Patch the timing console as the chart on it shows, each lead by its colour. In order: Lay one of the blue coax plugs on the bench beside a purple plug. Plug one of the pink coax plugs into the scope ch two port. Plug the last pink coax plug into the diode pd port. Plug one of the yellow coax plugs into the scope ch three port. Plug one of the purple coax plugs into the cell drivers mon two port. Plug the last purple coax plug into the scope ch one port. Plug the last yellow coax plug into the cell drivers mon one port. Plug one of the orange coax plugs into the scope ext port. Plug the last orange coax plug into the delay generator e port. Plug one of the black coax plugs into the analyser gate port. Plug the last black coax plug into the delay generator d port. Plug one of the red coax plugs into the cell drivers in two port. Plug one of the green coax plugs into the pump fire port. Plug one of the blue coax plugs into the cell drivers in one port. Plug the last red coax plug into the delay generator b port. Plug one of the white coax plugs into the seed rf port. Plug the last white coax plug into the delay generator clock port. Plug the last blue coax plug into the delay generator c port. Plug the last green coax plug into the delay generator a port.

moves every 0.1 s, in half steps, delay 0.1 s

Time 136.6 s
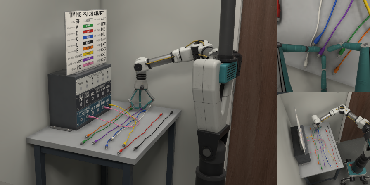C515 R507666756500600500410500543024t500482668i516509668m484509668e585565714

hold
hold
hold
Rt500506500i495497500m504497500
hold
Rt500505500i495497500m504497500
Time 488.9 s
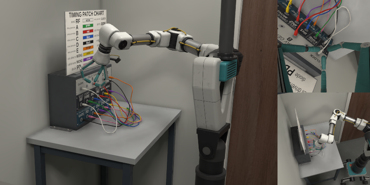C515 R448606672471593522472514405024t500482667i516509668m483509668e549549700

R598518612485556487500e578508539
R588524627486560488500e576512534
R576524638486562488500e566516528
R568526644485562490500e557518523
R563524647485562493500e554520520
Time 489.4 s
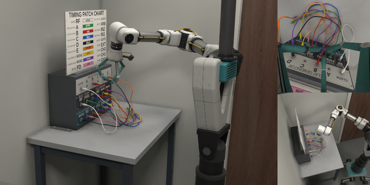C515 R468610696487597519437507422023t500482667i516509668m484509667e565550708

R561526649484562494500e545518515
R558528649486562495500e538520512
R555534644486560495500e525518508
R550546626489552498500
R544560605490544499500
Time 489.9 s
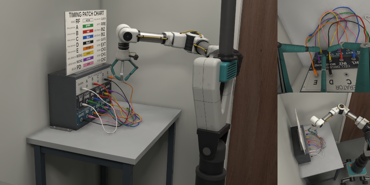C515 R482616727499600510410503457023t500482667i516509668m484509667e574554711

R538578578492534501500
R530590560494526500500
R525600548496520502500
R523604544496520502500
R526604544496520502500e503542500
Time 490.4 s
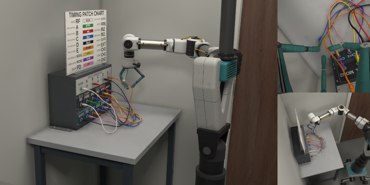C515 R489633744501600503402501481023t500482667i516509668m484509667e577561712

R525598541496518502500e498538499
R518568529499512502500
hold
hold
R501498496
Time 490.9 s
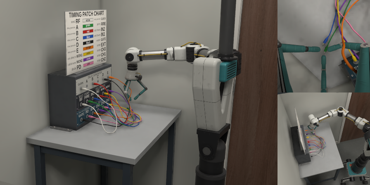C515 R493651752500600500400500492023t500482667i516509668m484509667e577568713

hold
hold
R499480489
R496462480
R493448475
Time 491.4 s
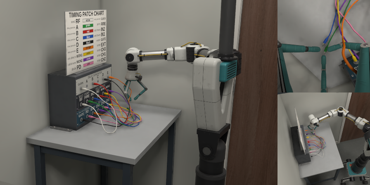C515 R493650751500600500400500492023t500482667i516509668m484509667e577568713

R492448472
R492454472
R491458474
R491462474
R491460477
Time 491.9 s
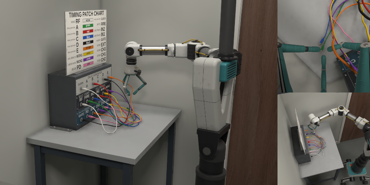C515 R492641747500600501400500492023t500482667i516509668m484509667e578565713

R494460479
R498460485
R504460490
R508460494e502484501
R515458495e509482502
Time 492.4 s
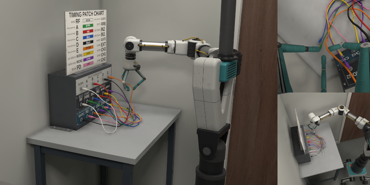C515 R491633744500600501400500492023t500482667i516509668m484509667e578562713

R524460497e519482503
R536466505500498500500
R548478512500496500500
R557490520
R558494521500496500500
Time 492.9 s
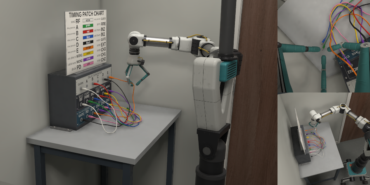C515 R497627745500600501400500490023t500482667i516509668m484509667e584559714

R545496515500496500500
hold
hold
Ri501498500
hold
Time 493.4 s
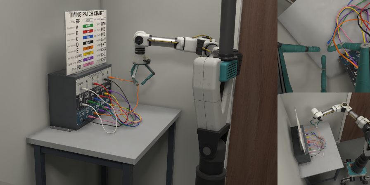C515 R504627748500600500401500489023t500482667i515510668m484509667e590559714

hold
R503494497t500494500i506501499m495503500
R504492495t500489500i512505499m490506500
R504490495t500485513i519508513m486508513
R504490495t500484527i524511530m486509527
R504490495t500489526i517507531m492505525
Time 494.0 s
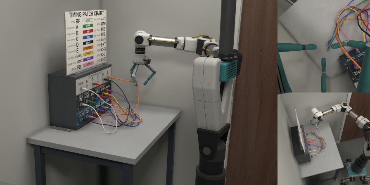C515 R504626748500600500401500489056t500467677i532518677m471517677e591559714

R504490495i508503520m492505516
R505488494t500494506i497497509
R505488494t500495503i494496504
R505488494i494496501
R504490495i496497498
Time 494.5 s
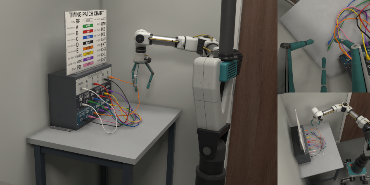C515 R505624747500600500401500489081t500454699i541523705m460523699e591559715

R504490495
R504490495i499499497
R505490497i500499497
R507490495i501500497
R507490495
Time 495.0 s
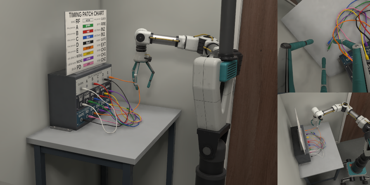C515 R505623747500600500401500489078t500454700i538521701m460523699e592558715

R504490495i502500499
Ri501500499
R501494496i501500499
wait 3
R498490490t500498500i502500501m499501501
R496484483t500493500i508504501m494503501
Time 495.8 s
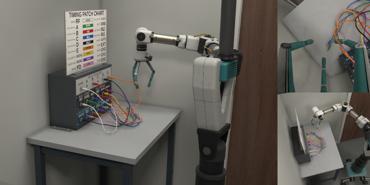C515 R506622747500600500401500489080t500454700i540523699m460523699e593558715

R494480476t500492500i510505500m493504500
R494478476t500494500i509504500
R494478476i506502500
R493478478i503501500
R493478475i501500500
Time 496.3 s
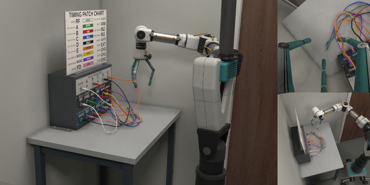C515 R505619744500600501401500489099t500445700i551529700m453528699e592557714

R493480475i499499500
R495484482i496498500
hold
hold
hold
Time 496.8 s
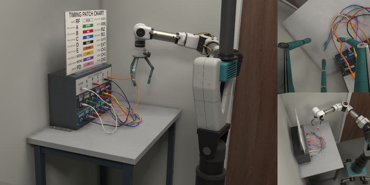C515 R503616740500600501401500489098t500445700i549528699m453528699e592556714

Rt500497500i502501500m497501500
Rt500491500i507504500m492504500
Rt500486500i511507500m488507500
Rt500484500i514508500m486508500
Rt500488500i511507500m489507500
hold
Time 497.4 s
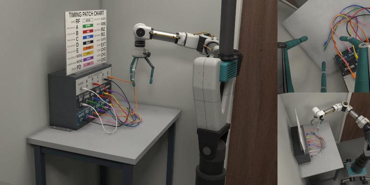C515 R503616740500600500401500489126t500430700i560535700m440535700e591556714

hold
Ri501500500m499500500
hold
hold
hold
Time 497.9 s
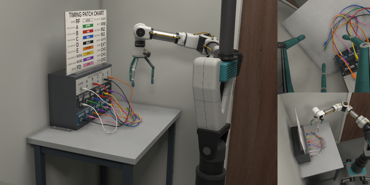C515 R503616740500600500401500489140t500424700i566538700m434538700e591556714

hold
hold
hold
R503498497
R510500504t500505500i495497500m505497500
R519502511t500511500i490495500m510495500
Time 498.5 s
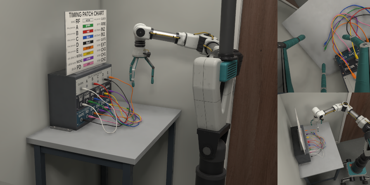C515 R503616740500600500401500489140t500424700i566538700m434538700e591556714

R527502518500498500500t500511500i490494500m510494500
R530504521t500511500i490494500m510494500e520500501
R530504521t500511500i490494500m510494500
R528504519t500511500i490494500m510494500
R528504519t500511500i490494500m510494500
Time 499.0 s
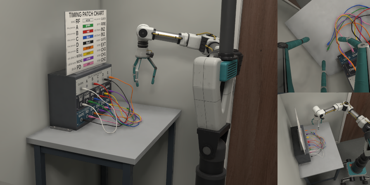C515 R508617744500600500401500488105t500441700i551529700m449529700e595556715

R528506519500498500500t500511500i490494500m510494500
R521510518t500512493i490494493m510494493
R515518516t500512482i490494482m511494483
R509524514t500512472i490494472m510494473
R507528514t500511477i491495477m509495477
